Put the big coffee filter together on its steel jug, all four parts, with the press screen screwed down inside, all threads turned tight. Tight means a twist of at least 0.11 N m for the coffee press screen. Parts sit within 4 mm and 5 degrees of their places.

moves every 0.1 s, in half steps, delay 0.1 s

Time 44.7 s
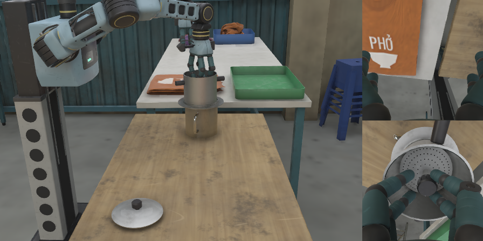C521 R517586581499600500437500578020t518482631i519518631m481518631r481482632e456523534 L506573664502600502504502400112t519579623i519421624m481422624r481578624e451530715

R497498498500356500500e504518490
R497500498500356500500
R497500498500358500500
R498500496500358500500
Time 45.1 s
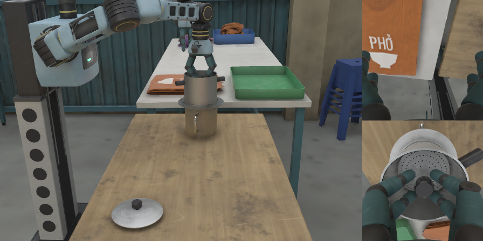C521 R516586581500600499402500519020t518482631i519518631m481518631r481482632e457525533 L506573664502600502504502400112t519579623i519421624m481422624r481578624e451530715

R498500496500358500500
R497500498500356500500e504516493
R498500499501356498500
R497498501500356500500r500501499
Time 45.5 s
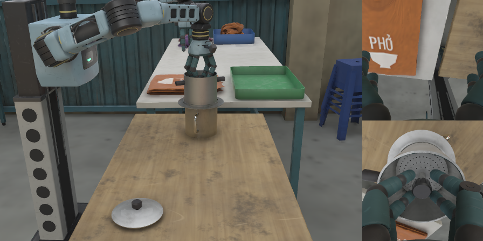C521 R517586581500600499424500436020t518482631i519518631m481518631r481481632e458528531 L506573663502600502504502400112t519579623i519421624m481422624r481578624e451530715

R497498498500358500500
R497498498500358500500r500502499
R497500498502358501500r500502499
R497500498502356501500e504514498
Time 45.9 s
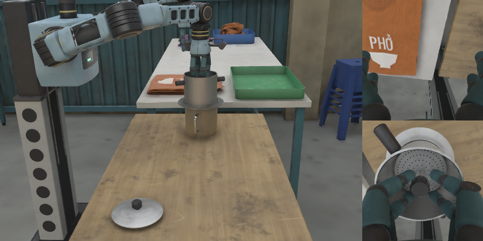C521 R516586581500600500482500402020t518482631i519518631m481518631r481481631e458530530 L506573663502600502504502400112t519579623i519421624m481422624r481578624e451530715

R498500499500356500500r500502499
R498500499500356500500r500501500
R498500499500356500500
R497498498500358500500
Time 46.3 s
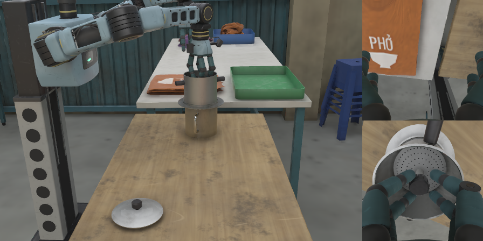C521 R517586581500600500558500419020t518482631i519518631m481518631r481482631e459532530 L506573663502600502504502400112t519579623i519421624m481422624r481578624e451530715

R497498498500358500500
R497500498500358500500e501512498
R497498498500356500500t500500499
R498500496500364500500
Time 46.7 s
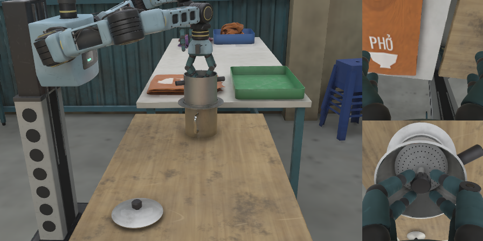C521 R516586581500600500599500485020t519482631i519518631m481518631r481482631e459535529 L506573664502600502504502400112t519579623i519421624m481422624r481578624e451530715

R499500497500400500500
R498500499
hold
hold
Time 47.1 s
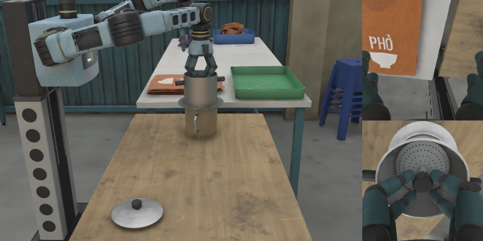C521 R517586581500600500593500537020t519482630i519518631m481518631r481482631e460536529 L506573663502600502504502400112t519579623i519421624m481422624r481578624e451530715

R497498498500498500500t500500501
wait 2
Ri500499499
Rt500506500m500495500r500505500
Ri500499500
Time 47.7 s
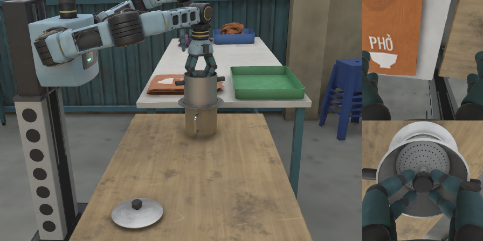C521 R516586580500600500593500538020t519483632i519519631m481517631r481483631e460536529 L506573663502600502504502400112t519579623i519421624m481422624r481578624e451530715

Rt500504500m500495500
Rt500502499m500499500r500501500
Rt500512495i500481493m500484493r500516493
Rt500522488i500467482m500470482r500529482
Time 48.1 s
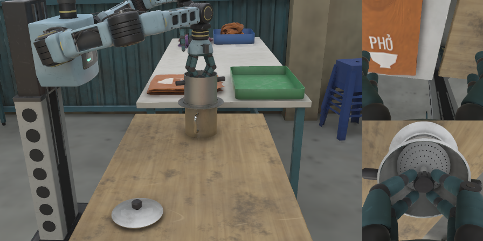C521 R516586580500600500593500538016t519486631i519518631m481512631r481488630e460536529 L506573663502600502504502400112t519579623i519421624m481422624r481578624e451530715

Rt500527484i500460474m500465475r500535475
Rt500522488i500468480m500473481r500526482
R497500498500508500500t499513494i500479489m500481489r500518490
R497502498500524500500t499510496i500481491m500483491r500517491
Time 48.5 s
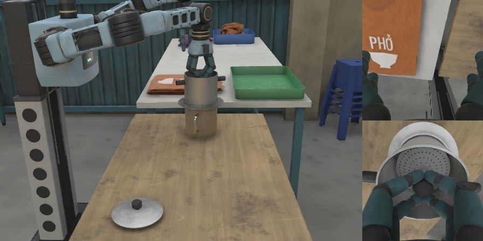C521 R516586581500600500593500537000t520496627i519509628m481505628r481495627e460536529 L506573663502600502504502400112t519579623i519421624m481422624r481578624e451530715

R497504498500554500500i500483492r500516492
R498504496500592500500i500481490m500482490r500518490e498490503
R498504496502622501500t498510495i500480489m500481489
R499502497503640499500
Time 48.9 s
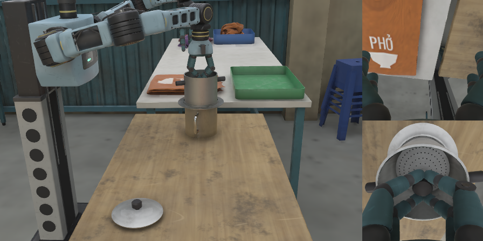C521 R516587581500600500600500496000t520495628i519509629m481505628r481494628e459535529 L506573664502600502504502400112t519579623i519421624m481422624r481578624e451530715

R499504497501648498500t498509496i500482491m500483491r500517491
R499504497501650498500i500484492m500484492r500516492
R498504496500650500500t498508497m500485493r500515493
R498504496500650500500i500486493m500486493r500514494
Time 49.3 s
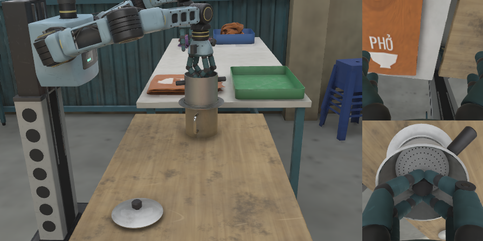C521 R517587581500600500566500425000t520495628i519509629m481505628r481494628e459533529 L506573664502600502504502400112t519579623i519421624m481422624r481578624e451530715

R495504497500650500500t498506497i500487494m500488494r500512494e497486505
R495504497500650500500t498505498i500489495m500490495r500511495
R495504497501652498500t498504498i500491496m500491496r500509496
R498504496501652498500t498503499i500492497m500493497r500507497
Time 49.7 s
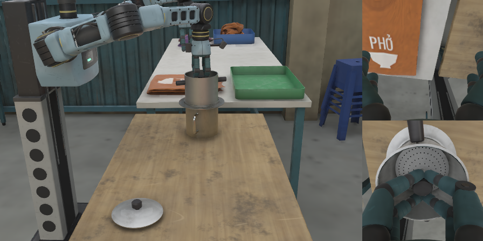C521 R517587581500600500499500400000t520495629i519509629m481505628r481494628e459532530 L506573664502600502504502400112t519579623i519421624m481422624r481578624e451530715

R498504496500652500500i500493497m500494498r500506498
R498504496500650500500t498503499e496484510
R495504497500650500500t498502499i500494497m500495498r500506498
R494504498498650499500i500495498r500505499
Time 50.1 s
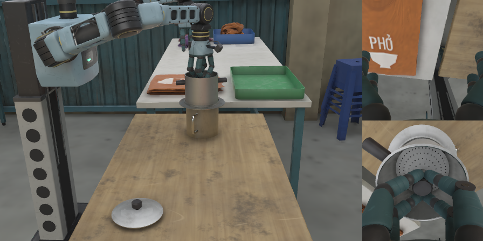C521 R517587581500600500425500434000t520494629i519510629m481506629r481494629e458530531 L506573663502600502504502400112t519579623i519421624m481422624r481578624e451530715

R497504498500650500500t498501500i500496498m500496499r500504499
R496504500500650500500m500497499
R496504500499650502500e498482515
R496504500499652502500i500497499r500503499
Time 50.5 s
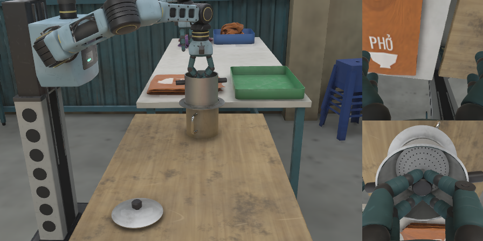C521 R517587581500600500402500521000t520493630i519509629m481506629r481493629e457526532 L506573663502600502504502400112t519579623i519421624m481422624r481578624e451530715

R496504500499652502500i500498499m500498499
R496504500500650500500t499500500m500499500r500502500
R494504498500650500500i500499499r500501500
R494504498500650500500
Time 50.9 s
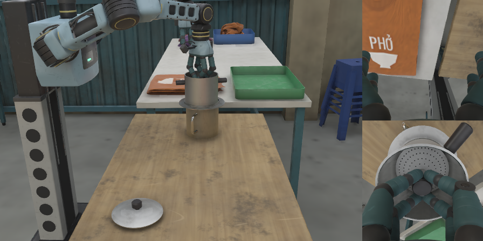C521 R517587581500600500442500581000t520493630i519510630m481506629r481493629e456523534 L506573663502600502504502400112t519579623i519421624m481422624r481578624e451530715

R494504498501650503500e494480520
R496504500501650503500m500499500
R496504500502626501500r500502500
R496504500500582500500i500498499m500498500
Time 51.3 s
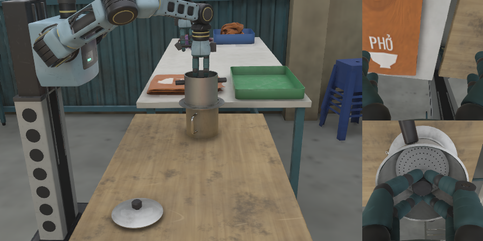C521 R517587580500600500528500596001t520493629i519510630m481506629r481493629e455519537 L506573663502600502504502400112t519579623i519421624m481422624r481578624e451530715

Rt498501500
hold
hold
Rt499499500i500499500m500499500r500501500
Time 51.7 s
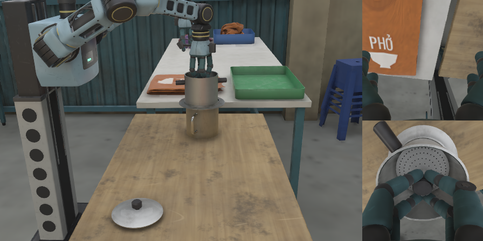C521 R517587580500600500545500589001t520493630i519510630m481506629r481494629e454518537 L506573663502600502504502400112t519579623i519421624m481422624r481578624e451530715

Rr500500501
R494502501t499496501i500501500m500502500r500497501
R494500501t499492501i500505500m500508501r500492501
Rt499489502i500507501m500511502r500489502
R496498500t499490502i500507501m500512502r500489502
R497498498t499494501i500505501m500510501r500492501
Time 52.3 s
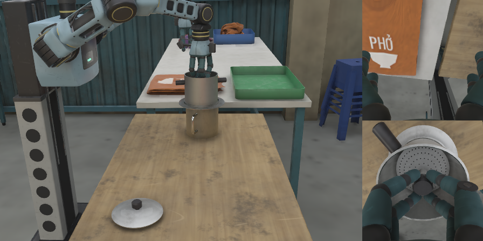C521 R517587581500600500545500589011t519487630i519514630m481511630r481489630e454518537 L506573663502600502504502400112t519579623i519421624m481422624r481578624e451530715

R499498497502492501500m500505500r500496500
R499498497500456500500i500501500m500501500r500499500
R498498499500414500500t500501500m500499500
R497500498500380500500t500501500
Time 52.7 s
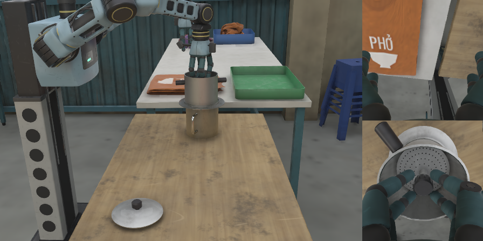C521 R517587580500600500534500594021t518481631i519518631m481519631r481482631e455519537 L506573663502600502504502400112t519579623i519421624m481422624r481578624e451530715

R497500498500364500500
R498500499500360500500
R498500499500358500500
R498500499500358500500
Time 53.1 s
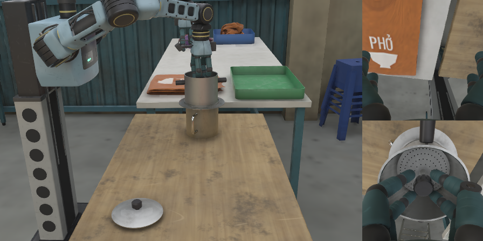C521 R517587580500600500471500596020t519482631i519518631m481518631r481482631e456522535 L506573663502600502504502400112t519579623i519421624m481422624r481578624e451530715

R497498498500356500500
R497498498500356500500e506516494
R497498498500356500500
R498500499500358500500
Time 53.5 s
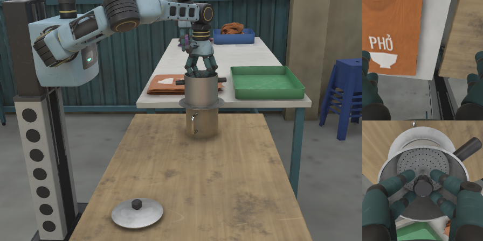C521 R517587580500600500411500546020t519482631i519518631m481518631r481482631e457525533 L506573663502600502504502400112t519579623i519421624m481422624r481578624e451530715

R497500501500358500500
R498500499501358498500
R497500498501356498500
R497500498501356498500
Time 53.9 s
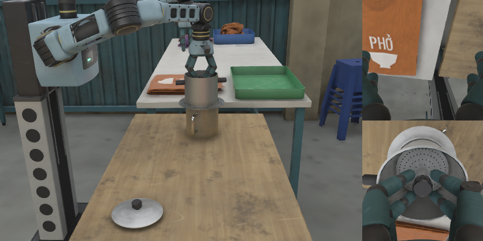C521 R517587580500600500405500469020t519482631i519518631m481518631r481482631e458528532 L506573663502600502504502400112t519579623i519421624m481422624r481578624e451530715

R497498498500356500500e506514499
R498498499500358500500
R498498499500358500500
R497500501500356500500
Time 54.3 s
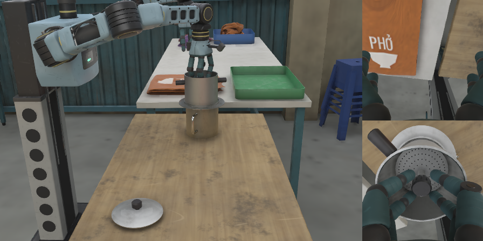C521 R517586580500600500456500410020t519482631i519518631m481518631r481482631e458530530 L506573663502600502504502400112t519579623i519421624m481422624r481578624e451530715

R497500498500356500500
R498500499500356500500
R498500499500358500500e504514500
R498498499500358500500
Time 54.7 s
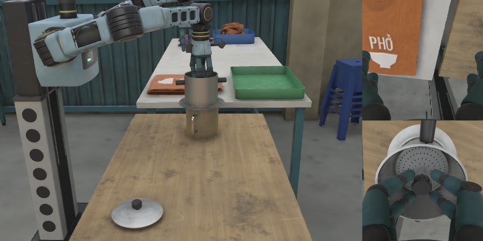C521 R517587580500600500543500410020t519482631i519518631m481518631r481482631e459533529 L506573663502600502504502400112t519579623i519421624m481422624r481578624e451530715

R497498501500356500500
R497500498500356500500
R498500499500356500500
R497500498500358500500e503508502
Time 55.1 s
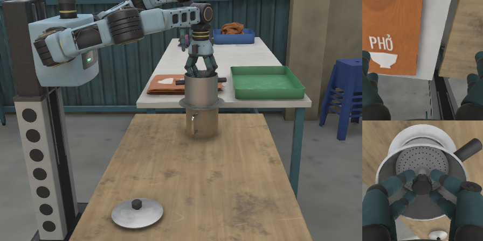C521 R517587580500600500595500467020t519482631i519518631m481518631r481482631e460535529 L506573663502600502504502400112t519579623i519421624m481422624r481578624e451530715

R498500499500364500500
R497498501502402501500
R497498501502444501500
hold
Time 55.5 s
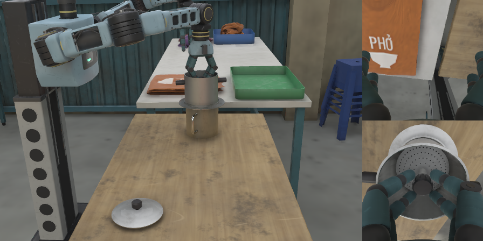C521 R517587580500600500594500534020t519482631i519518631m481518631r481482631e460536529 L506573663502600502504502400112t519579623i519421624m481422624r481578624e451530715

hold
hold
hold
Rt500506500i500496500m500495500r500505500
hold
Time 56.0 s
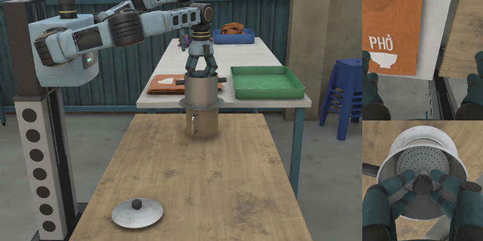C521 R517587581499600501592500539020t519482631i519518631m481518631r481482631e460536529 L506573663502600502504502400112t519579623i519421624m481422624r481578624e451530715

Rt500506500i500496500r500505500
Ri500495500m500495500r500505500
Ri500498500m500498500r500501500
Rt500506498i500494498m500494498r500506498
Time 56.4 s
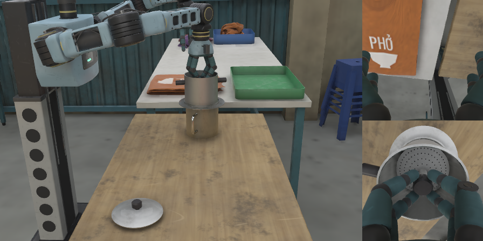C521 R517587581499600501592500539010t519488632i519514631m481513631r481488631e460536529 L506573663502600502504502400112t519579623i519421624m481422624r481578624e451530715

Rt500509496i500489495m500489495r500511495
Rt500509496i500488495m500488495r500512495
R497500498500508500500i500490496
R497502498500522500500t500505498i500492497m500492497r500508497
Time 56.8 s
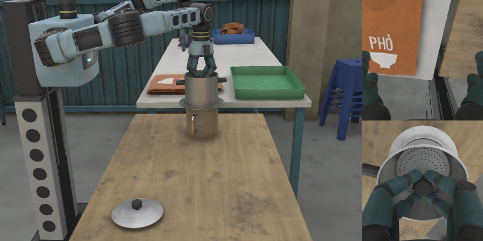C521 R517587581499600501592500538002t519492630i519510630m481509630r481491630e460536529 L506573663502600502504502400112t519579623i519421624m481422624r481578624e451530715

R497502498498554499500i500493497r500507497
R497502498498592499500m500493497
R498502499500622500500
R498504499500640500500m500492497r500507497
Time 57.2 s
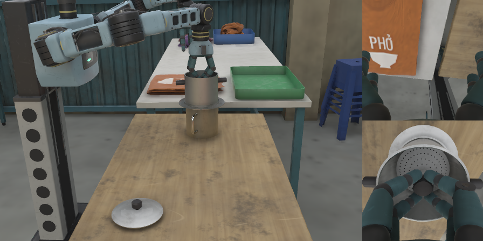C521 R517587581500600500600500507002t519492630i519510630m481509630r481492630e460536529 L506573664502600502504502400112t519579623i519421624m481422624r481578624e451530715

R497504498500646500500t499506498i500492497m500491497r500508497e500486507
R497504498500650500500m500491496r500508496
R498504496500650500500
R498504496500650500500t500505498m500492497r500507497
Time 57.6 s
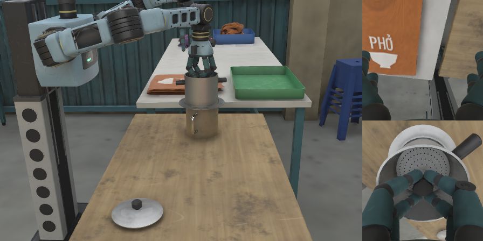C521 R517587581500600500567500426001t519492630i519510629m481509630r481492629e459534529 L506573664502600502504502400112t519579623i519421624m481422624r481578624e451530715

R498504496500650500500t500504498i500493497m500493497
R498504496499650502500i500494498m500494498r500506498
R497502498499650502500t499503498i500495498r500505498e497486508
R497502498500650500500r500506498
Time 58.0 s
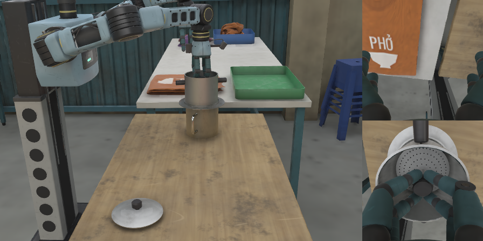C521 R517587581500600500500500400001t519492630i519509629m481509630r481492630e459532530 L506573664502600502504502400112t519579623i519421624m481422624r481578624e451530715

R497504498500650500500t499505498i500493498m500493497r500507497
R497504498500650500500t499507498i500491497m500490496r500510496
R497504498500650500500t500508497i500489496m500488495r500512495
R497504498499650502500m500489495r500511495e496484510
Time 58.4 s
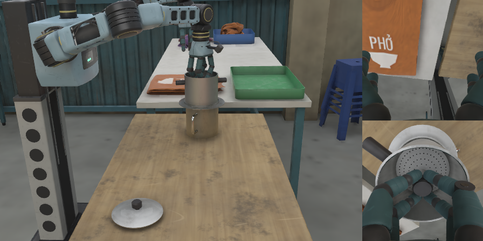C521 R517587581500600500420500441000t519492630i519509629m481508630r481492630e458529531 L506573663502600502504502400112t519579623i519421624m481422624r481578624e451530715

R497504498499650502500t499506497i500492496m500491496r500510496
R498504496499650502500t499505498i500494497m500493497r500508497
R498502496500650500500t499503499i500495498m500495498r500506498
R497502498500650500500i500496499
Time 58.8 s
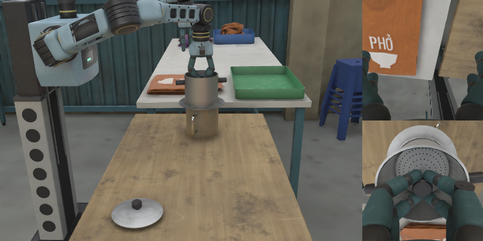C521 R517587581500600500402500520000t519492630i519509629m481508630r481492630e457526532 L506573664502600502504502400112t519579623i519421624m481422624r481578624e451530715

R497504498500650500500m500495498r500505498e496480514
R497504498500650500500m500495498
R497504498499650502500t499503499i500497499m500496498
R497504498499650502500t499502499r500504499
